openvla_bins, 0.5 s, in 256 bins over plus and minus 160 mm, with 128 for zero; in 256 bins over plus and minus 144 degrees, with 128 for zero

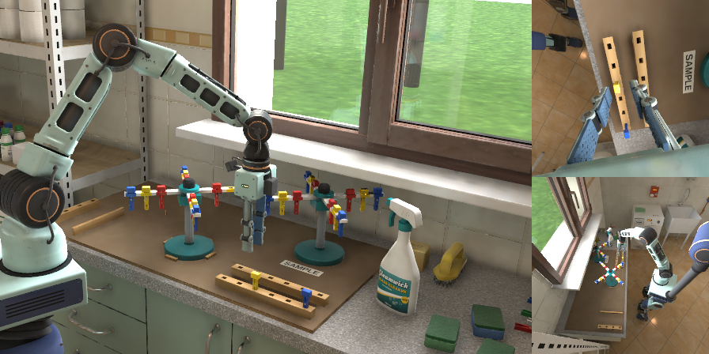R -31 150 1509, -5 94 34, 48 -28 83, 36. Base. Camera 1695, 4 -94 -33

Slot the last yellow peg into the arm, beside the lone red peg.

133 160 124 128 131 129 67 128 128 128
